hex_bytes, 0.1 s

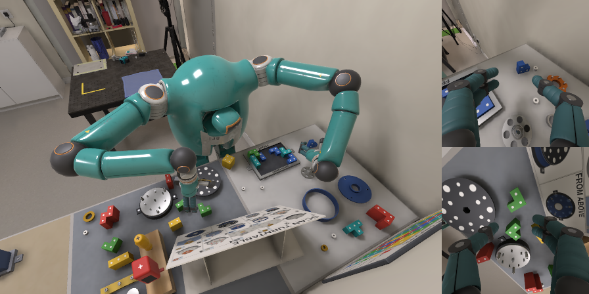R -111 675 324, 0 100 -1, -8 -1 -100, 56, tips 0 -37 146, 12 36 147, -12 36 147. L 397 683 566, 23 48 85, 97 0 -26, 56, tips 0 37 146, 12 -36 147, -12 -36 146. Base. Camera 787, -1 76 64, 100 2 0

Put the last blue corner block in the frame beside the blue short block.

8008008008008008008C78008008008008008008008008008008948B59328757728D2800800800800800800800800800800800800
